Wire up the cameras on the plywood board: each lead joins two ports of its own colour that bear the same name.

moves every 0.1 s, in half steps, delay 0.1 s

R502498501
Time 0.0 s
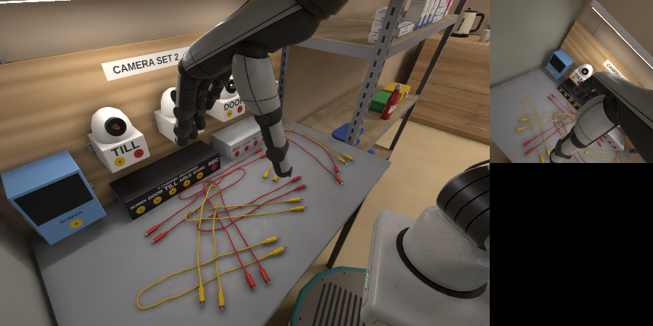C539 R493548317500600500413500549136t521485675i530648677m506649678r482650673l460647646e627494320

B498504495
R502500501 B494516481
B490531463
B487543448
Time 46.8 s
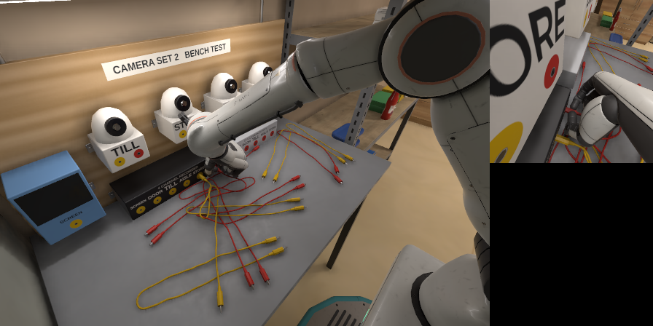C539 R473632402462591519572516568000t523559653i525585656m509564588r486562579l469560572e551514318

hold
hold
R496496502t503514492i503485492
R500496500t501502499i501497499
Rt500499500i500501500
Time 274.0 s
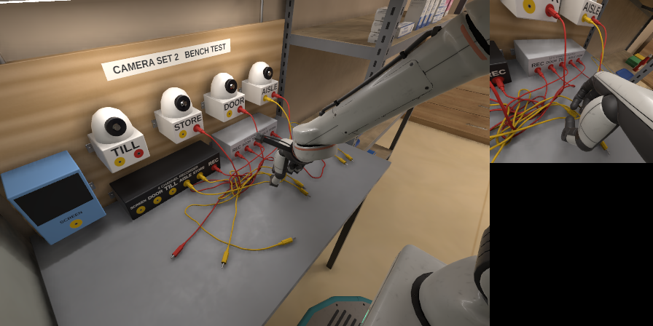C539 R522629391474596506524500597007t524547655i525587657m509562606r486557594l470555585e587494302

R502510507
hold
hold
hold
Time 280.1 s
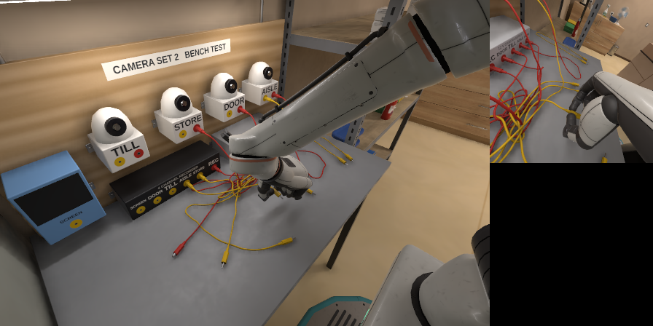C539 R520626367490598516585500553000t524553653i526580656m509564589r485561580l469559572e574497301

R497532456490536497500
R499538466490534497500
R501536477491526498500
R500528487493520499500
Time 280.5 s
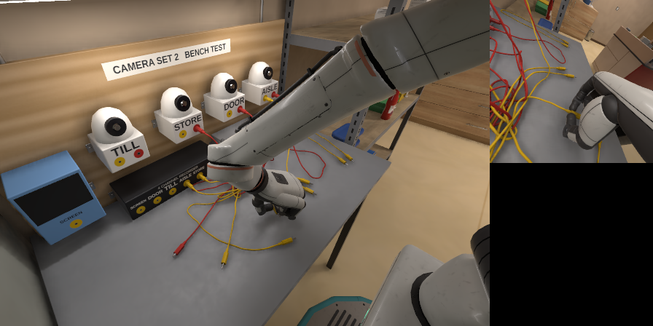C539 R520633358497599511595499530000t524553653i526580656m509564589r485561580l469559572e564502304

R502514494
R504504498497502500500
hold
hold
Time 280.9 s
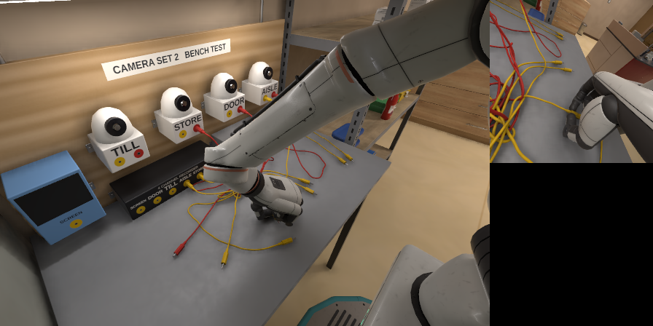C539 R520636357498600509597500524000t524553653i526580656m509564589r485561580l469559572e560504307

Rt503519490i504481489
Rt501507497i501493497
Rt500499500i500500501
Rt500499500i500501500
Rt500499499i500501499
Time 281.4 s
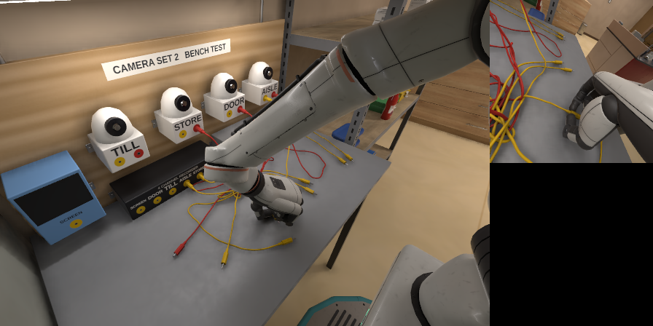C539 R520636357498600508597500524000t524552654i526580657m509564589r485561580l469559572e560504307

Rt500499499i500502498
Rt500495500i499506499m500499503r500499502l500499502
Rt500492501i499508500m500499508r500498506l500500504
Rt500495501m500499508r500499505l500499505
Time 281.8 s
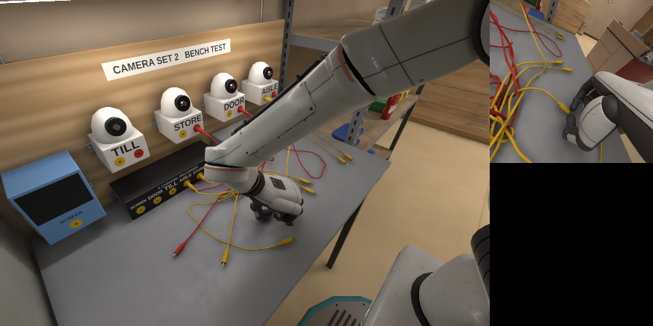C539 R520636357498600508597500524004t524549653i525584656m509564589r485560580l469559573e560504307

Rm500500509r500498509l502497508
Rm500500508
Rm500498505r500499506l501500503
Rt501500500m500500503l500500502
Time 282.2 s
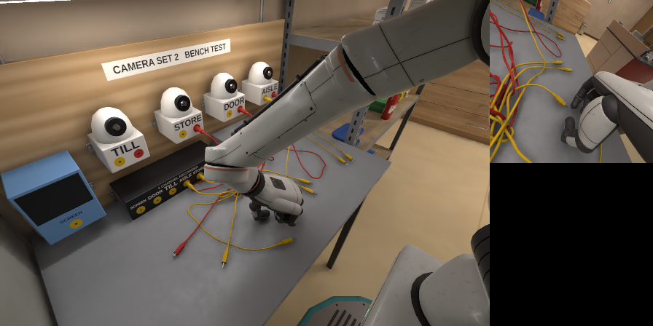C539 R520636357498600508597500524011t524544654i525590656m509562601r486557590l470556582e560504307

Rm500500502r500500502
hold
Rl501499501
R503496500
R503482500497500503500
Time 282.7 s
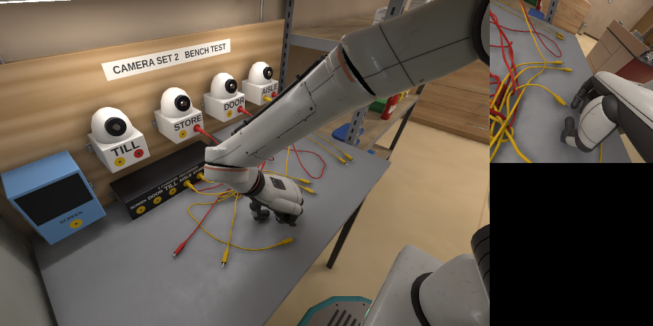C539 R520636357498600508597500524011t525544654i525590656m509562605r486557594l470555584e560504307

R504468498494496508500
R506466499484488507500
R507476501475484505500
R506482502469480506500
